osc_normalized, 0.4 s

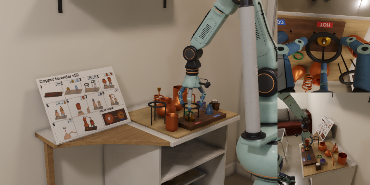R 312 77 111, 0 0 -100, 44 90 0, 84, tips 0 -51 147, 44 25 147, -42 25 146. Base. Camera -761 1359 640, 72 -64 -27, -66 -75 0

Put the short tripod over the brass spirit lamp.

[-0.002, 0.007, -0.088, 0.000, 0.000, 0.000, 0.03, 0.000, 0.000, 0.000, 0.000, 0.000, 0.000, 0.000, 0.000, 0.000, 0.000, 0.000, 0.000]
